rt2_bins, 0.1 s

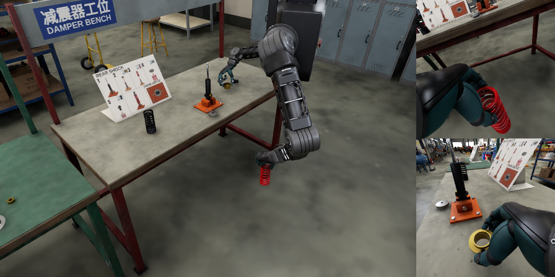R 442 -423 885, -32 47 -82, 82 57 1, 46, tips 15 12 124, 23 76 125, 6 70 125, -10 42 56. L 48 90 716, -4 -27 -96, -96 28 -4, 46, tips 15 -13 125, 23 -74 126, 6 -74 126, -10 -43 55. Base. Camera -116 1250 1748, 31 -74 -60, -93 -37 -3

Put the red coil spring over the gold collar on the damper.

0 128 129 138 128 128 125 173 128 128 128 128 128 128 128 128 128 128 128 128 128 128 128 128 128 128 174 128 128 128 128 128 128 128 128 128 128 128 128 128 128 128
